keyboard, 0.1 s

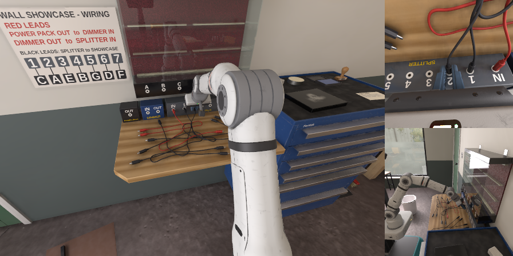R 10 429 761, -14 79 59, -97 0 -24, 11. Base. Camera 480, 0 59 81, 100 0 0

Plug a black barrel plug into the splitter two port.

> x11
